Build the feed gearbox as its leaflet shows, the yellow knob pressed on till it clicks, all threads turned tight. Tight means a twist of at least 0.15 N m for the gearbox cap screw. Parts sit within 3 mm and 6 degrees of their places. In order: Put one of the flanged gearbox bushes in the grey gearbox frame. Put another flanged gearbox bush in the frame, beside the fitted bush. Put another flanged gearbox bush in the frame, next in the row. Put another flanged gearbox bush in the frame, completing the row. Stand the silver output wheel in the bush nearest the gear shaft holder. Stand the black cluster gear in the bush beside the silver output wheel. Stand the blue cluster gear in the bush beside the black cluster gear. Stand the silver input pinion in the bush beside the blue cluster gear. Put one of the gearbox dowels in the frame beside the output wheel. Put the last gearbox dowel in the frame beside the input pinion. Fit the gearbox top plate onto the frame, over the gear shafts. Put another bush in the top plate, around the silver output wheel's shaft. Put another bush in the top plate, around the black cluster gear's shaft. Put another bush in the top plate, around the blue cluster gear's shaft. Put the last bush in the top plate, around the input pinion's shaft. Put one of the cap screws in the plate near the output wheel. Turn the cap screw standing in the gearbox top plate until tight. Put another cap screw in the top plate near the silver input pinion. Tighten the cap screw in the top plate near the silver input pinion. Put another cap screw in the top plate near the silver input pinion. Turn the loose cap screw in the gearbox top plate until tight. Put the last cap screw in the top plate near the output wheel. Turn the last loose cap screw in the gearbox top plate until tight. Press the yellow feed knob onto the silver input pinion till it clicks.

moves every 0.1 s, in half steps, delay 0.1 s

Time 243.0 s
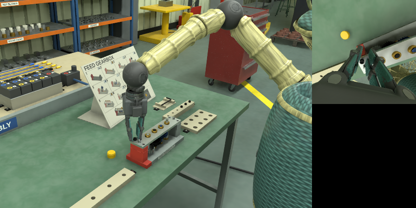C526 R485649495500600500590500543020e572556569

R488500486500388500500e472556529
R490500485500388500500e474554522
R493500482500388500500e477552519
R497500481500390500500e477550516
R501500486500410500500e483538511
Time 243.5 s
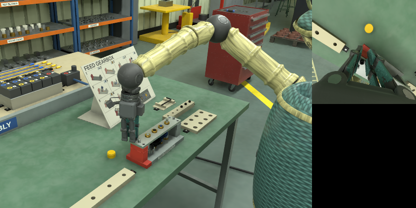C526 R482649491500600500506500600020e565570575

R501500492500440500480e490524506
R500500500500504500500
R499500511500572500500e514470491
R501500517501606502500e519458489
R504500517500612500500e523450484
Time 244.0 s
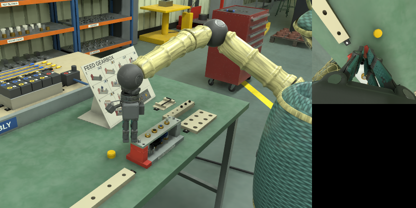C526 R482649491500600500506500600012e567568575

R508500516500612500500e526444478
R513500515502614499500e527442473
R515500511502612499500e527442467
R518500509502612499500e526440460
R517500504502600499500e525446458
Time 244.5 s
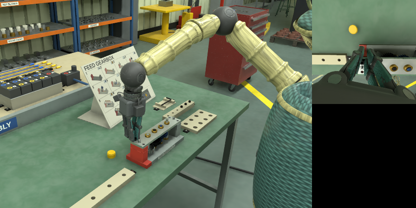C526 R485649495499600499585501552012e573556570

R513500503503572497500e517460465
R506500501502522499510e504488486
R493500498502454499508e487524519
R486500496502404499500e473552536
R482500494502388499500e470562538
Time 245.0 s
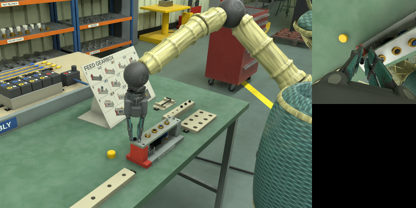C526 R487649495499600500598501518022e575550565

R484500490500388500500e470560533
R487500485500388500500e472556526
R490500482500388500500e474554522
R495500481500388500500e474554519
R499500483500392500500e479546515
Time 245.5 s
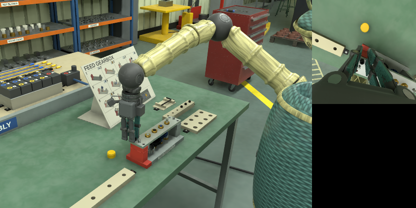C526 R483649492500600500523500597020e566569575

R500500487500416500500e485534510
R501500492500452500480e491520505
R500500503500518500500
R500500513500580500500e514466488
R503500519500608500500e520456486
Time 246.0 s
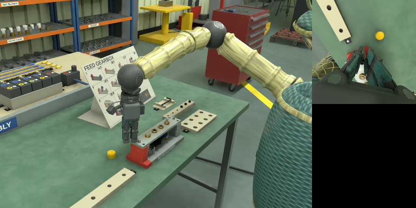C526 R482649490499600500481500598012e565572576

R507500518500614500500e523450484
R511500517502614499500e526446478
R514500514502614499500e527442473
R516500510502612499500e527440467
R519500507502612499500e528440458
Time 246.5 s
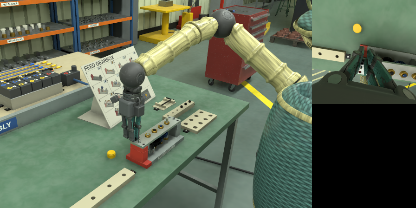C526 R484649495499600499582501558012e573556570

R517500504502596499500e525448461
R513500500502568499500e517462467
R507500499502538499500
hold
hold
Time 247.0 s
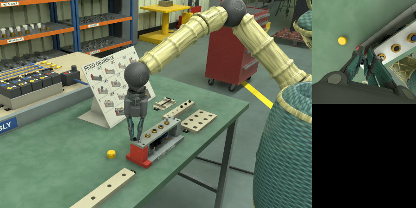C526 R487649496499600500600501497012e577547563

R502500499499498498510
R499500498499482498508
R494500499500458500500e487524519
R487500497500426500500e479542531
R483500496500402500500e471556537
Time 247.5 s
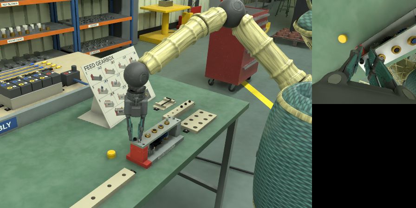C526 R487649495499600500599501511020e576549565

R484500493500392500500e470560536
R485500489502388499500e471558527
R488500486500388500500e471556522
R492500484500388500500e474552519
R496500483500388500500e477550516
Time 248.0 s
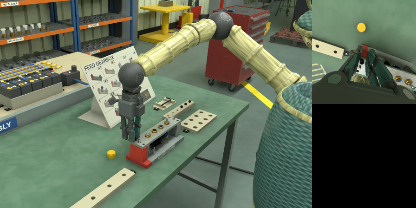C526 R483649493500600500544500590020e568565573

R499500480500388500480e477548514
R501500489500446500500e490522506
R501502507500538500500e506484495
R501500517500596500500e518460487
R505500519500612500500e523450484
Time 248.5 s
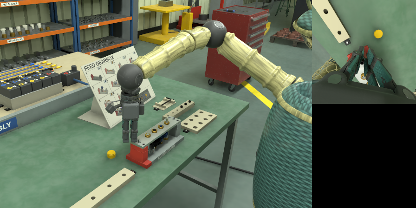C526 R482649490500600500492500600012e565572576

R508500516501614502500e526446481
R513500515503614500500e526444475
R515500511502612499500e528440468
R518502509502612499500e529438463
R518502506502604499500e526444460
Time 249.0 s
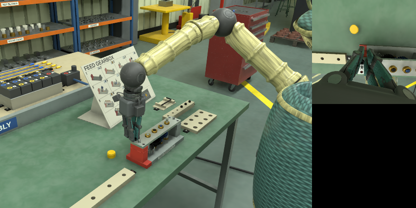C526 R484649495499600499583501556011e572557571

R514502501502578499500e519456466
R507502499502536499510
R496500498502468499508
R486500496502412499500e476550533
R484500493499388498500e469566541
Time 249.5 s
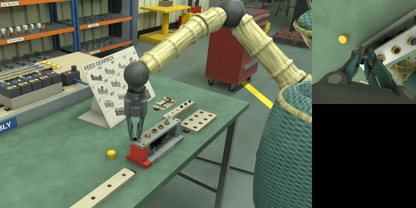C526 R487649496499600500599501514018e576550565

R483500489499384498500e469564534
R486500486500386500500e471560527
R489500483500388500500e472556523
R493500482500388500500e474552519
R496500483500390500500e477548514
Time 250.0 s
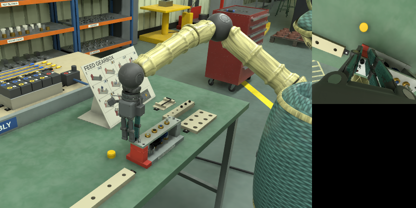C526 R483649492500600500537500593019e568566574

R500500484500410500500e483538511
R502500490500440500481e490524506
R501500502500504500500e502496499
R499500511500572500500e512472493
R501498517500606500500e519456489
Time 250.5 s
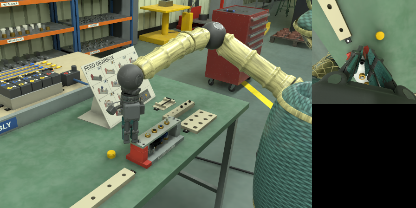C526 R483649490500600500478500598012e564573576

R504498517501612502500e523450484
R508498516501612502500e527446480
R512498514500612500500e528442474
R515500511502612499500e527440470
R518500509502612499500e527440464
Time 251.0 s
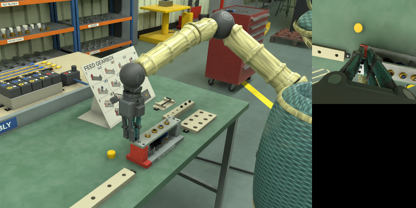C526 R484649495499600499579501561012e572557571

R515500506502600499500e525446461
R513500503502574499500e519460466
R506500501502522499510e505486488
R493498498502454499508e486526517
R486498496502404499500
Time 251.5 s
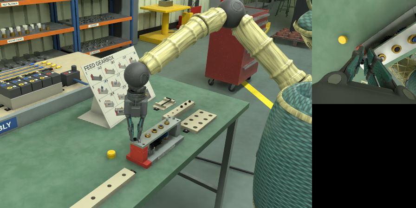C526 R487649495499600500600501504014e576549565

R482500494500388500500e471560537
R485500489500388500500e469564534
R488500486500388500500e471560527
R490500485500388500500e474552519
R493500482502388499500e475550513
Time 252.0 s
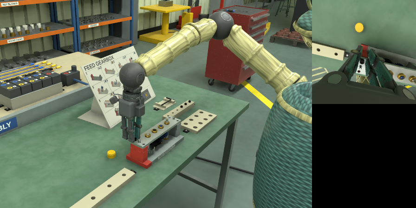C526 R483649493499600500543501590020e567567575

R497500481502392499500e476548512
R500500487500416500500e485536510
R502500493500452500480e492520506
R501500502500518500500
R499500511500580500500e514466491
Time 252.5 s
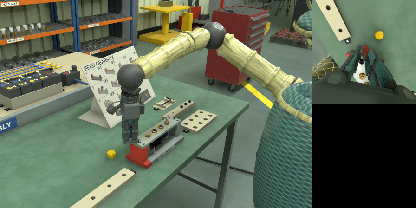C526 R483649490500600500472500596019e564575577

R501502517500608500500e519458489
R504502517500612500500e524452485
R506502513501588502500e521458485
R496500493500458500500e490520506
hold
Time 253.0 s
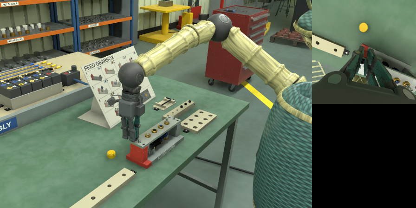C526 R483649493500600499552501585012e569564574

hold
hold
hold
R498502501500514503500
R498504504500528503500
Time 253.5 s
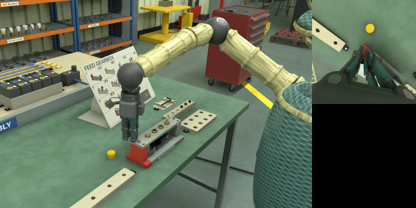C526 R483649492500600500524500597011e567568575

R499504506501534502500
R501504504501534502500e506486495
R500504503501524502500
hold
hold
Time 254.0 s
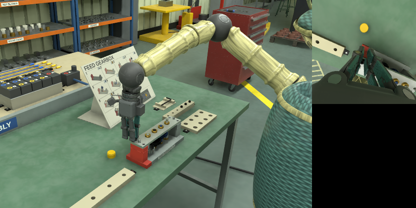C526 R483649493499600500546501589012e568565574

R499502498500502500510
R499502498500500500508
R500500500
hold
hold
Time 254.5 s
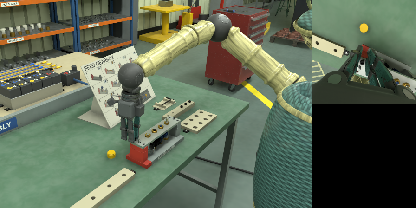C526 R483649493499600500546501589020e568565574

hold
hold
hold
R501488502
R504478505500498503500
R516476526e523490525
